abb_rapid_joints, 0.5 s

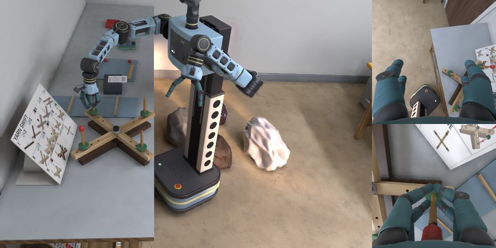R joints 93 4 -109 47 -77 71 -68, 619 -48 147, 11 4 -99, 33 -94 0, 0, tips 19 -7 131, 19 5 131, -19 11 131, -19 -14 131. L joints 136 91 -94 114 -97 110 -23, 402 471 435, 42 24 -88, 73 -67 16, 112, tips 19 66 131, 19 -66 131, -19 -66 131, -19 66 131. Torso joints 752. Base. Camera 1077 1394 1196, -47 -63 -61, -83 55 7
T_ROB_R: MoveAbsJ [92.6,4.4,-109.3,46.6,-77.4,71.4,-68.3], vmax, fine, tool0;
T_ROB_R: g_MoveTo 0.0;
T_ROB_R: Set_thumb [18.8,-7.2,130.9];
T_ROB_R: Set_index [18.6,5.3,131.2];
T_ROB_R: Set_middle [-18.6,11.2,131.5];
T_ROB_R: Set_ring [-18.6,-13.6,131.2];
T_ROB_L: MoveAbsJ [135.8,90.6,-94.2,113.9,-97.1,110.0,-23.3], vmax, fine, tool0;
T_ROB_L: g_MoveTo 111.7;
T_ROB_L: Set_thumb [18.6,66.1,131.0];
T_ROB_L: Set_index [18.6,-66.1,131.1];
T_ROB_L: Set_middle [-18.6,-66.1,131.1];
T_ROB_L: Set_ring [-18.6,66.1,131.0];
Set_torso [751.9];
Set_base [0.0,0.0,0.0];

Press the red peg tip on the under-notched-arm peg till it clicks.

T_ROB_R: MoveAbsJ [90.0,6.7,-107.4,45.7,-75.6,69.2,-71.8], vmax, fine, tool0;
T_ROB_R: Set_thumb [18.8,-4.1,129.6];
T_ROB_R: Set_index [18.6,0.8,129.2];
T_ROB_R: Set_middle [-18.6,4.4,128.6];
T_ROB_R: Set_ring [-18.6,-7.0,128.7];
Set_base [0.1,0.2,0.0];
